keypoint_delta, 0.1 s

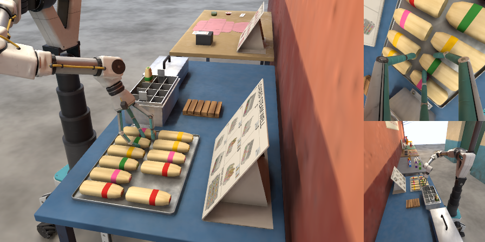R -146 653 1030, 41 91 -9, -88 42 20, 56, tips 0 -34 199, 30 17 200, -29 17 199. Base. Camera 689, -1 49 87, 100 1 0

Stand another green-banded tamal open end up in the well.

R500508501493504501507497498t500504500i496498500m504498500 B500500500
